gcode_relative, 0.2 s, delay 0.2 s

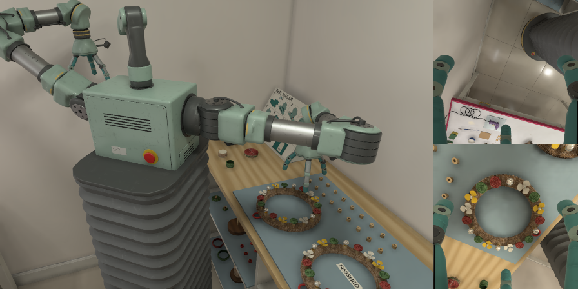R 282 -470 1026, 0 0 -100, -61 79 0, 142, tips 0 -83 147, 71 41 147, -71 41 146. L 264 398 1318, 0 0 -100, 0 -100 0, 142, tips 0 82 147, 71 -41 147, -71 -41 147. Base. Camera -695 -488 1657, 83 30 -48, 34 -94 -1

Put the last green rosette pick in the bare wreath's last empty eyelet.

T1 G91 G1 X0.1 Y-0.4 Z-0.2
